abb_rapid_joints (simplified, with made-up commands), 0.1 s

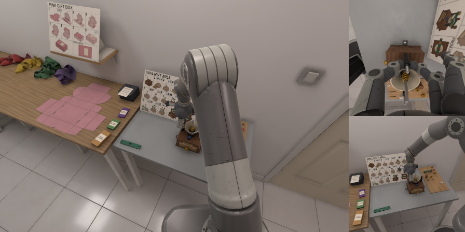R joints -14 38 -9 100 -6 45 17, 633 65 156, 6 -3 -100, 90 -43 7, 12, tips 0 -19 176, 30 94 177, 0 17 178, -30 95 177. Torso joints 813. Base. Camera 19 152 900, 67 -4 -74, -6 -100 0
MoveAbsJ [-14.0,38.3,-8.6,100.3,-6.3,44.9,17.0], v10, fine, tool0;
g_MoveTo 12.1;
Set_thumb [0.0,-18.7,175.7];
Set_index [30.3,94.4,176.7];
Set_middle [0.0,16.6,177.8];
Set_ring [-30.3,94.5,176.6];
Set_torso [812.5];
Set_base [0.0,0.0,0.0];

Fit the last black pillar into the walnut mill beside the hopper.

MoveAbsJ [-14.1,38.3,-8.6,100.3,-6.3,44.9,17.0], v10, fine, tool0;
g_MoveTo 15.3;
Set_thumb [0.0,-21.4,175.7];
Set_middle [0.0,18.6,177.9];
Set_ring [-30.3,94.4,176.7];
Set_base [0.1,0.0,0.0];
